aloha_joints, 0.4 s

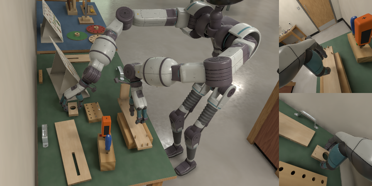R joints 111 25 -122 69 58 -46 83, 934 -170 827, 0 0 -100, 97 -26 0, 50, tips 21 22 153, 30 92 155, 6 92 154. L joints 121 29 -117 99 80 -101 161, 702 167 950, 2 0 -100, 1 -100 0, 44, tips 22 -26 153, 30 -90 154, 6 -90 154. Torso joints 488. Base. Camera 1323 1001 1888, -48 -64 -60, -85 51 13
[2.112, 0.500, -2.045, 1.735, 1.403, -1.757, 2.801, 0.37, 0.022, -0.026, 0.153, 0.030, -0.090, 0.154, 0.006, -0.090, 0.154, 1.934, 0.435, -2.125, 1.202, 1.010, -0.807, 1.456, 0.42, 0.021, 0.022, 0.153, 0.030, 0.092, 0.155, 0.006, 0.092, 0.154, 0.488, 0.000, 0.000, 0.000]

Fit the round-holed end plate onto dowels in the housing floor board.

[2.150, 0.519, -1.952, 1.669, 1.410, -1.639, 2.512, 0.36, 0.022, -0.026, 0.153, 0.029, -0.089, 0.154, 0.006, -0.090, 0.154, 2.007, 0.503, -2.095, 1.315, 1.000, -0.824, 1.505, 0.29, 0.023, 0.046, 0.148, 0.030, 0.075, 0.152, 0.006, 0.084, 0.152, 0.488, 0.000, 0.000, 0.000]
